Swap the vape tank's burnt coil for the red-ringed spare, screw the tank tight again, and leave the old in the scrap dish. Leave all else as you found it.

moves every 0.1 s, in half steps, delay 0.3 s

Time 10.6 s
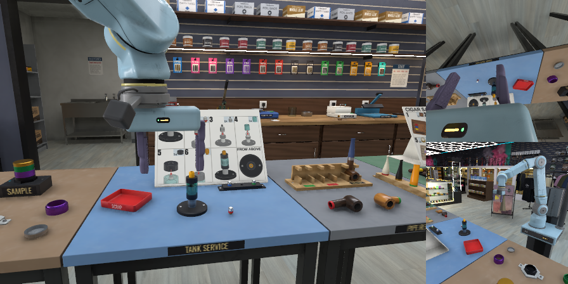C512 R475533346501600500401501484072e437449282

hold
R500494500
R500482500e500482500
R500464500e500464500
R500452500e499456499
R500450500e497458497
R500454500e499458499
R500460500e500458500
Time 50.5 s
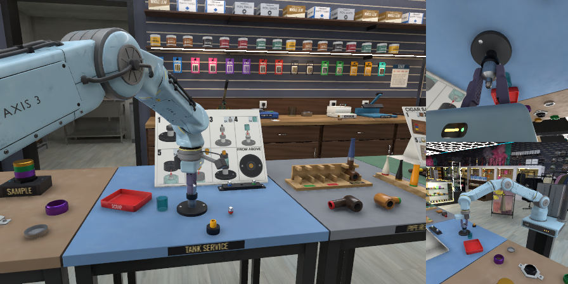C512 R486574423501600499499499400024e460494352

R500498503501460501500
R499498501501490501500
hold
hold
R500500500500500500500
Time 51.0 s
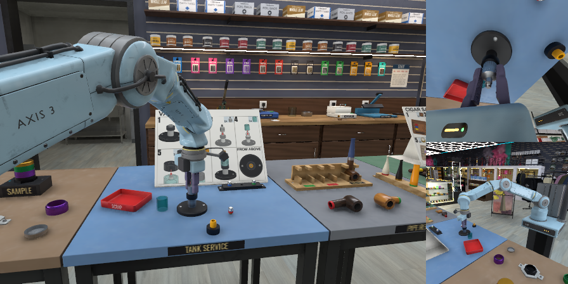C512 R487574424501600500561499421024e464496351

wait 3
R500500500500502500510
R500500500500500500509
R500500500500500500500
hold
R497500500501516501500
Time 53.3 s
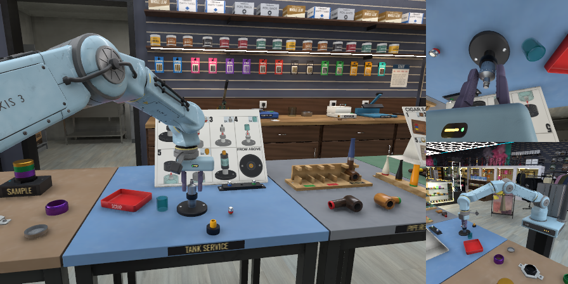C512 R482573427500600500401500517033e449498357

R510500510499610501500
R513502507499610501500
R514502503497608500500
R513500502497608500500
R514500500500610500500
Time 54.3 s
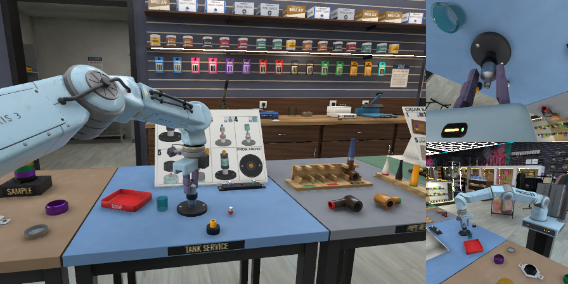C512 R487573429500600500562500578033e446509360

R504500487500612500500
R502502484499614501500
R497500486499616501500
R496500487499616499500
R493500490499612499500
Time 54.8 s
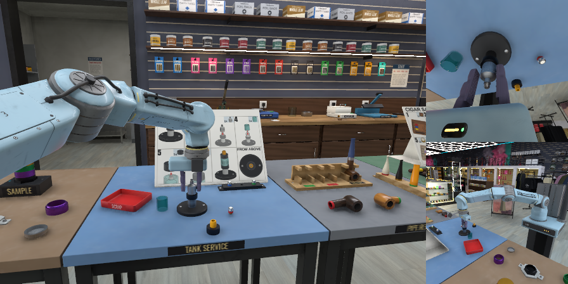C512 R489573426500600500599500487033e441510361

R489500491500608500496e466518508
R493500496500576500500
R493500501500530500487
R499500501500506500500
hold
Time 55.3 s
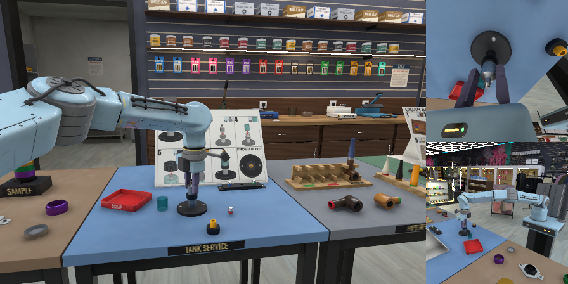C512 R487573423500600500545500411029e433513363

hold
R499500501500498500493
R503500503500466500504
R506500506500422500500
R506500509500396500500
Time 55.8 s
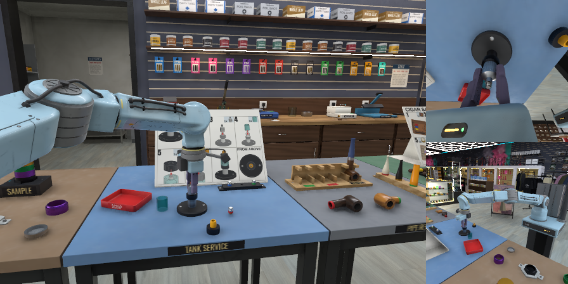C512 R487573424500600500543500410024e433513363

R504500510501388501500
R503500511501386501500
R501500513501384501500
R498500513501386501500
R496500513503388500500
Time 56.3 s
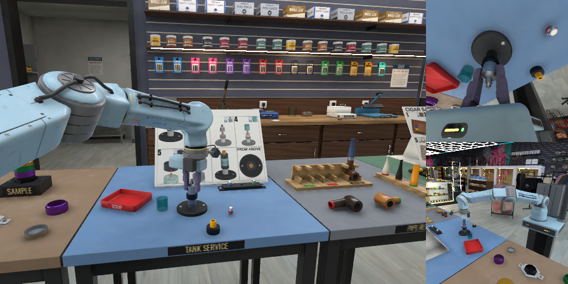C512 R488573426501600500598499478024e440510362

R493500510501390501500
R490500510501390501500
R490500507501390501500
R489500506501390501500
R487500504500392500500
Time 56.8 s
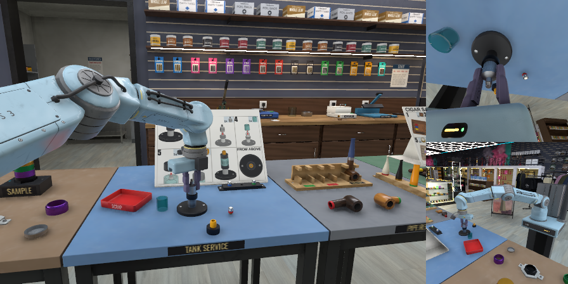C512 R487573429501600500567500574024e445508360

R487500501501390499500e499488499
R487500498503390500500e497484500
R489500497501392501500
R487500496501390501500
R490500493503390500500
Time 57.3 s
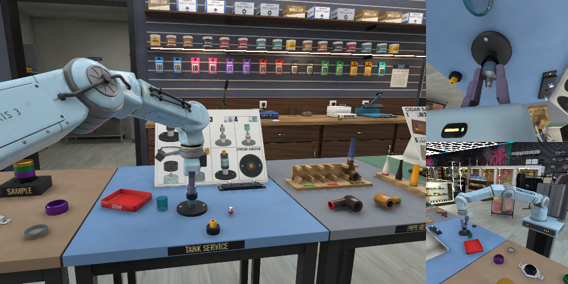C512 R485573429500600500471500596024e446505359

R492500491503390500500
R494500491503390500500
R496500490501392501500
R499500490501390501500
R499500490501390501500
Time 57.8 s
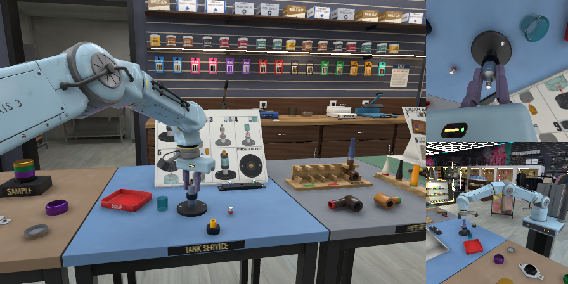C512 R483573427500600500403500524024e449499357

R502500490501390501500
R503500492501390501500
R506500494501388501500
R507500496501390501500
R507500499501390501500
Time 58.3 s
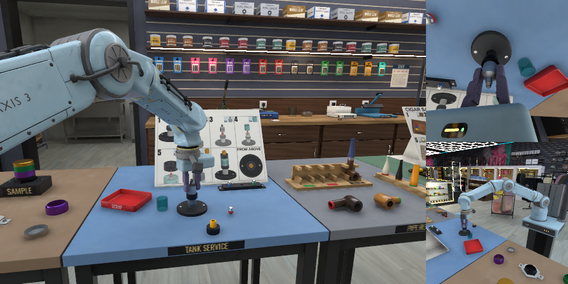C512 R484573424501600500429500429024e455494354

R507498499503392503500
R507498501503396503500
R507498504501396501500
R504498504501410501500
R501498504501446501500
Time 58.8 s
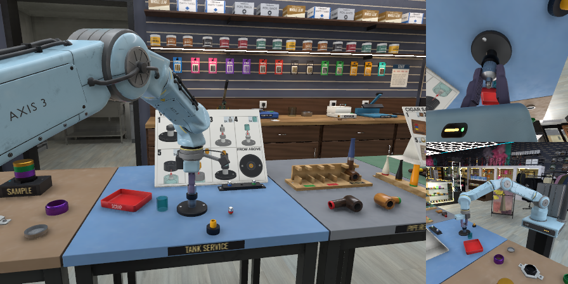C512 R486573423500600500523500403024e462494351

hold
hold
R500500500500500500500
hold
hold
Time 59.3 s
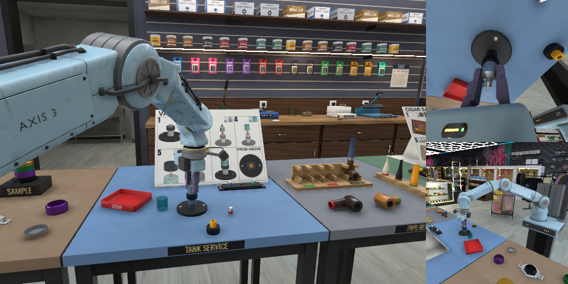C512 R488573424501600499562499421024e465496351

hold
hold
R500500500500500500510
R500500500500500500509
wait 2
R496500499501522501500
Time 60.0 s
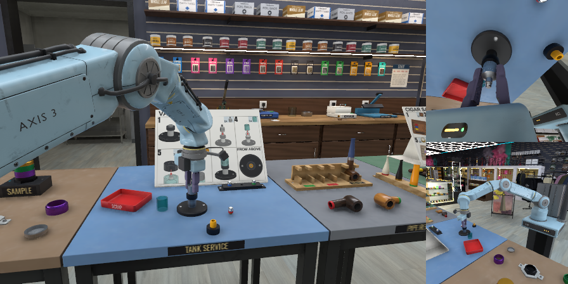C512 R488573424501600499562499421030e465496351

R493500496501560501500
R489498494500586500500
R487498496499596499500
R489500497500602500500
R489502500499606501500
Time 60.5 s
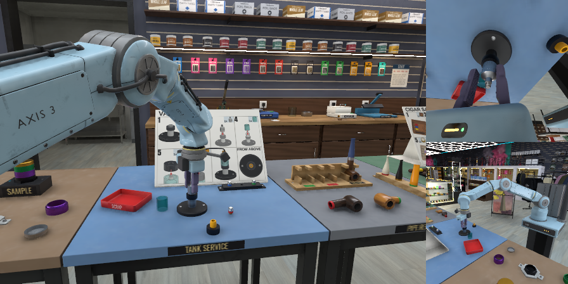C512 R487573423500600500536500407033e463494350

R487500504499608501500
R487500507499608499500
R490500510499610499500
R493500513497610500500
R494500514499610501500
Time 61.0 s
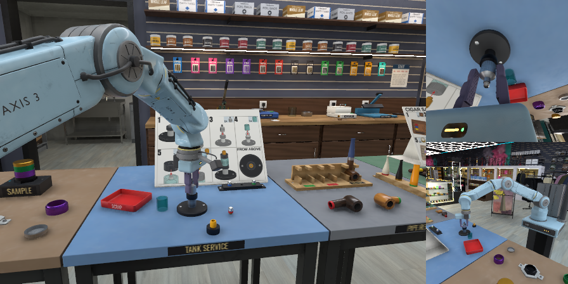C512 R483573423500600500443500418033e456493353

R496502513500610500500
R500500511499608499500
R504500513497608500500
R505502514499610501500
R508500511499610501500
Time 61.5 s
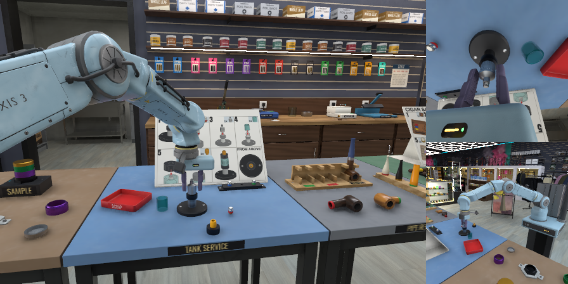C512 R482573427500600501400500506033e449497356

R510500510499610501500
R511500509500610500500
R513502504500610500500
R514500500499610501500
R516502499499610501500
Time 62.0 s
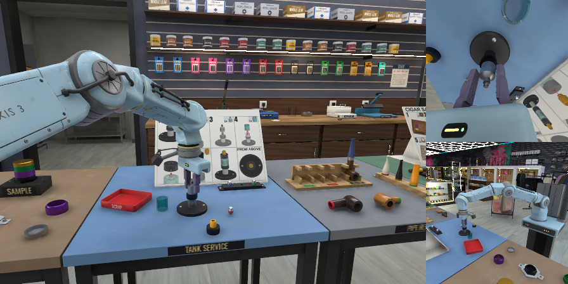C512 R484573430500600500454500589033e448505359

R514500497499610501500
R511500494497610500500
R510500490497610500500
R509500489500610500500e477502505
R507500487500610500500
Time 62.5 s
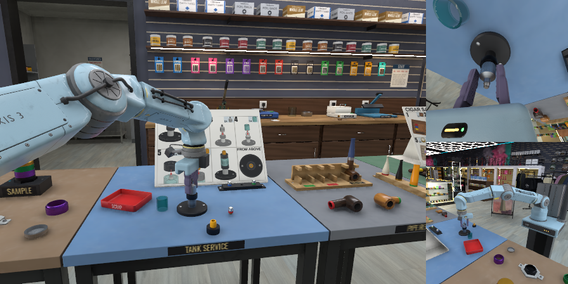C512 R487573430500600500553500585033e447509360

R503502486500612500500
R503502486500614500500
R497498486500614500500
R495500486499614501500
R490500490499614501500
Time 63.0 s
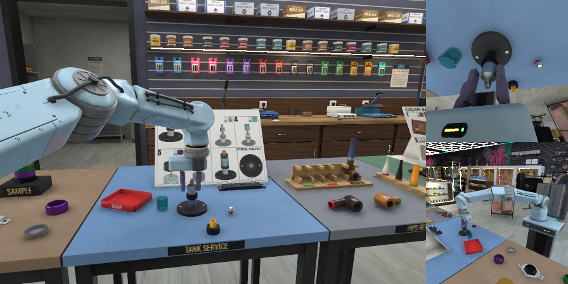C512 R489573426500600500600500497033e441509361

R490500493497610500496
R492500497499576499500
R494502500500532500486
hold
hold
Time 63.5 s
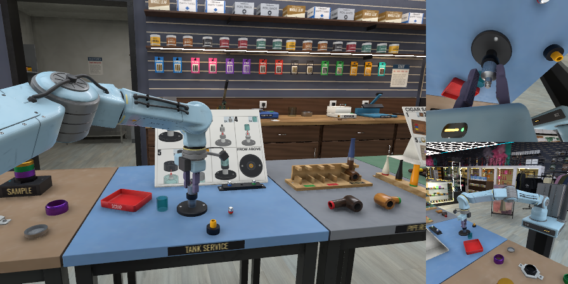C512 R487573424500600500549500413030e434511362

hold
R499500501500498500493
R503500503500466500504
R506500506501422499500
R507500510503396500500
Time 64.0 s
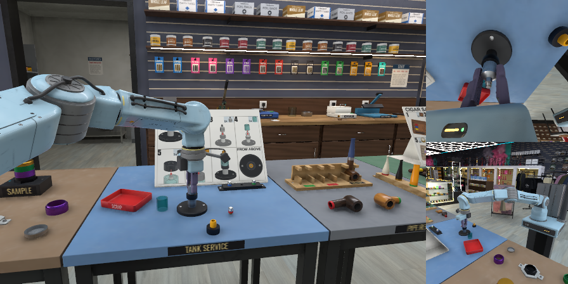C512 R487573424500600500542500409024e434511362

R506500511501386501500
R504500513501382501500e528496495
R501500513501384501500e524500496
R498500513501386501500
R496500513501390501500
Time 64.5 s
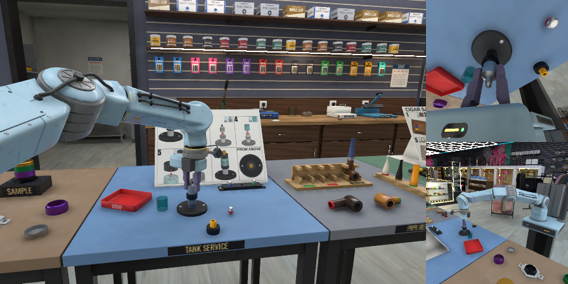C512 R488573425500600500595500468024e440509361

R493500513501388501500
R491500511501390501500
R489500508501392501500
R487500507503392500500
R487500504503390500500
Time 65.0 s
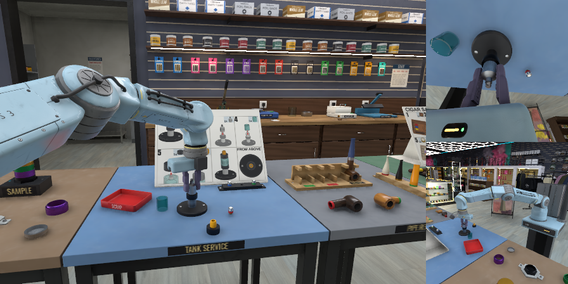C512 R488573428500600500574500567024e446508360

R487500501501390501500
R486500500500390500500
R487500498501392499500
R487500496501390501500
R490500493501390501500
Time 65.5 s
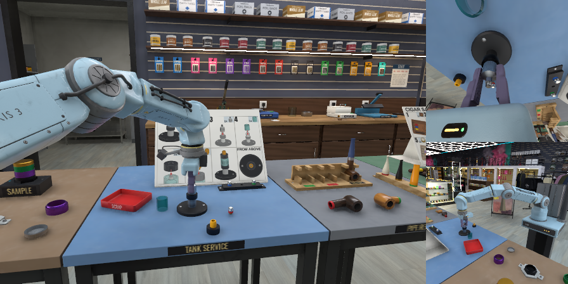C512 R485573429500600500481500598024e448504359

R492500491503392500500
R493500490503390500500
R496500490501388501500
R497500489501390501500
R499500490501390501500
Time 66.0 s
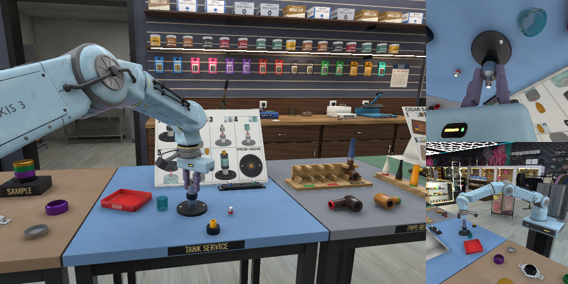C512 R483573427501600500406501534024e450498356

R502500490501390501500
R503500492501390501500e520488489
R504500493501388501500e520492489
R507500496501392501500
R509500497501390501500
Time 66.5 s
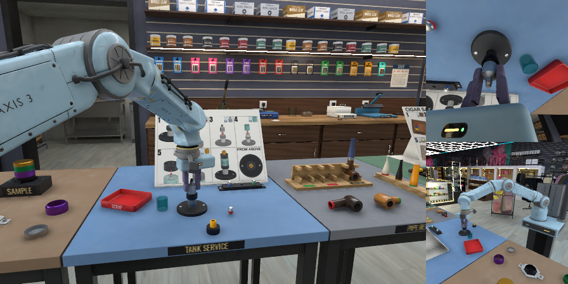C512 R483573424501600500423500437024e456494353

R508500500501394501500
R507498501501396501500
R507498504501396501500
R506498506501408501500
R503496503501448501500
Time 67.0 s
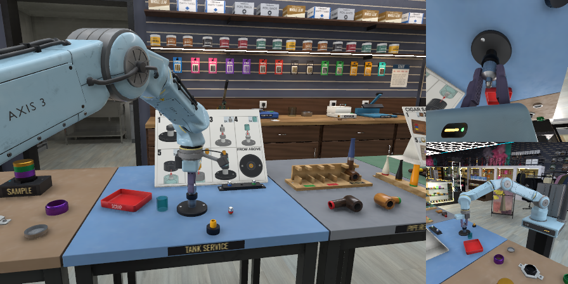C512 R486573423501600499512499401024e463494351

R499492501501482501500
hold
hold
hold
hold
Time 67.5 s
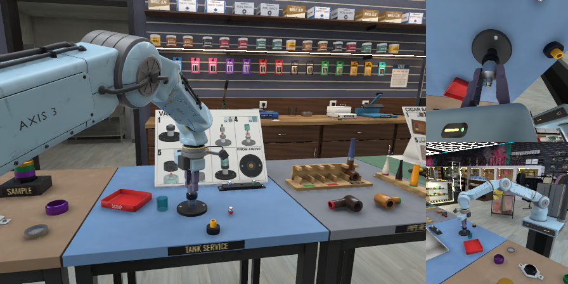C512 R487572424500600500562500421024e465495350

R501494499
R500488500
R500478500
R500474497500506500500
R493474482500538500500e483460488
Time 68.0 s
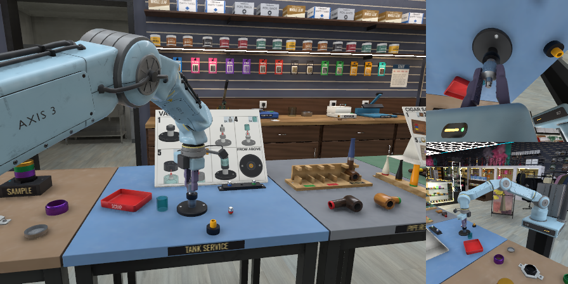C512 R487571424500600500561500421024e465495350

R486476463500574500500e475438483
R481482449499592501500e461428480
R479496436497598500500e454430478
R478516435497602500500e456444481
R479536445499604499500
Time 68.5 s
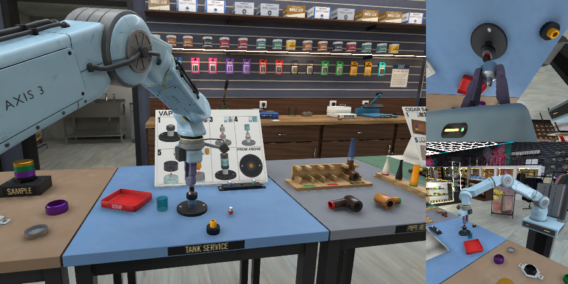C512 R485565419500600500528500404024e460482346

R484552457499608499500
R485560476497610500500
R489558491499610501500
R491550503500612500500
R496538507499594499500
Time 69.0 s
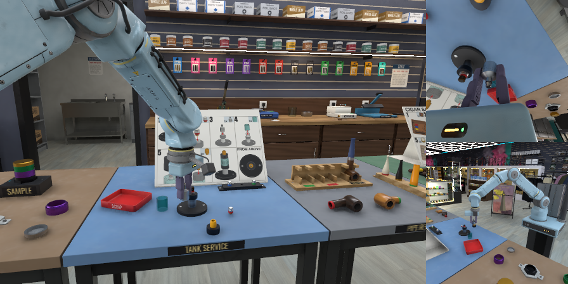C512 R480573404500600500437500423024e449476346

R499532504499550499500
R500528503
R500520500
R500510500
R499504499500500500500
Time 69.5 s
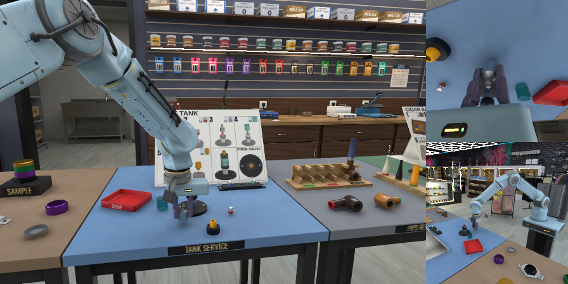C512 R478585405500600500401500487024e444484352

hold
hold
R500500500500500500500
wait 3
R500500500500500500512
hold
hold
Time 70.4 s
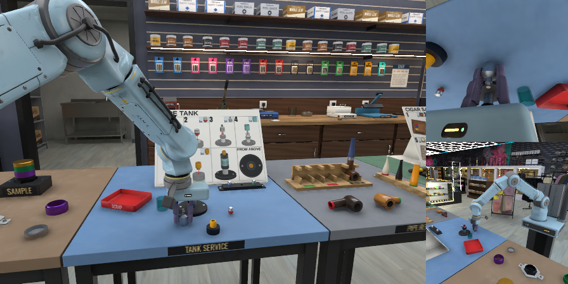C512 R478586405501600500401501487024e444484352

hold
hold
R496498499
R494494497
R496482499
R500470500
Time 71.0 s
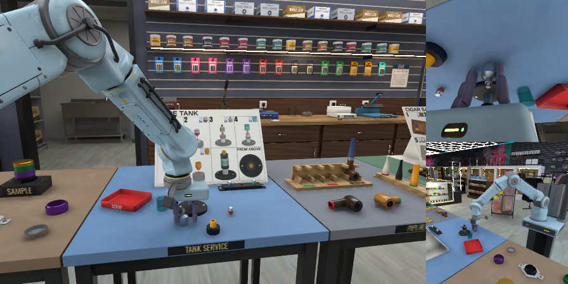C512 R478586405501600500401501487036e443484352

R500458500499500501500
R500450506
R505434523
R509432538500498500500
R515454561
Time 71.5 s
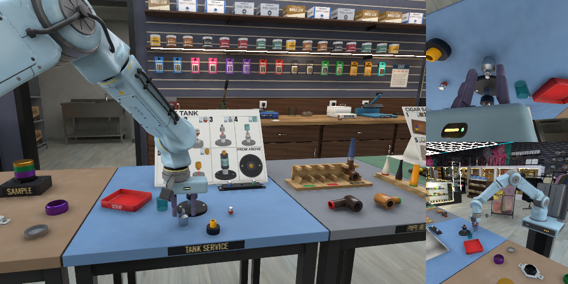C512 R478579405500600500401500487036e442479349

R519478577500500500491
R518500575
R515514561501498501500
R511524537
R505528517
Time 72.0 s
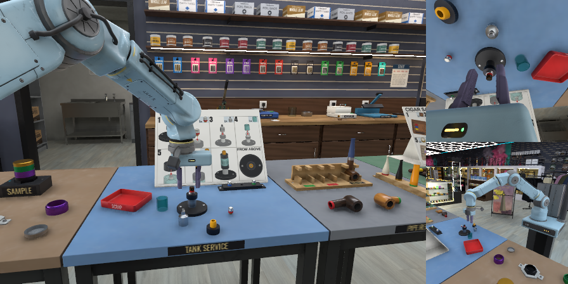C512 R481566419501600500401500487033e446488353

R501524504
R500520500
R501514499
R503508500500500500491
hold
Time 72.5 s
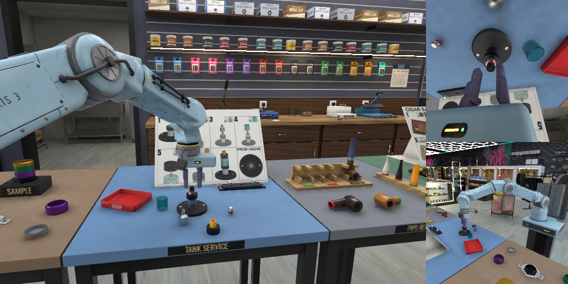C512 R483572426500600500401500486027e449497356

R503502500500500500484
hold
hold
hold
R499496501500500500496
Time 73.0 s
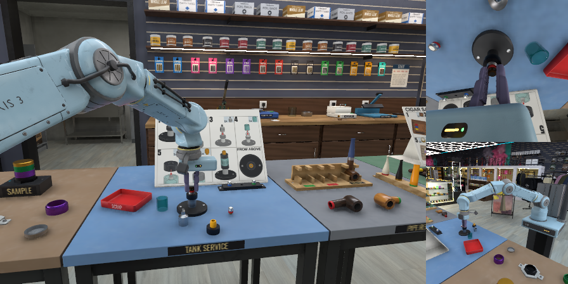C512 R484574426500600500401500486014e449498357

R499492501
R497484500
R493478501
R469476505
R439478512
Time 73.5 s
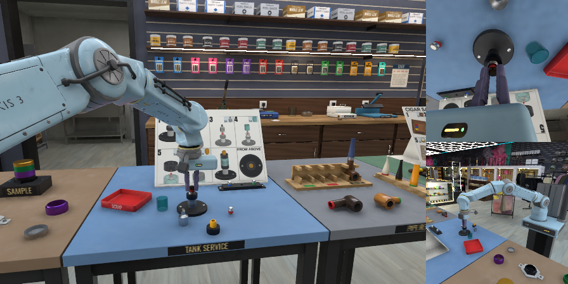C512 R484572426500600500401500486013e449497356

R405484517
R384492521
R377502523
R378508524
R380518523499498501500e429522511
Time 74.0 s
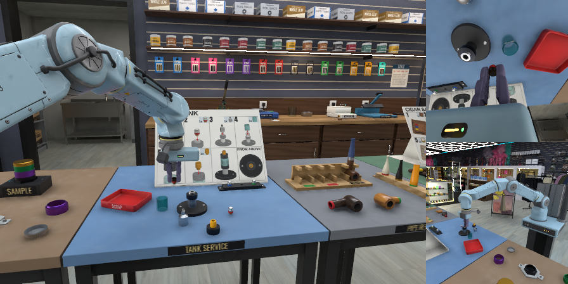C512 R464567430500600501401500486013e437492357

R389530521
R422542515
R457544508
R483532503
hold
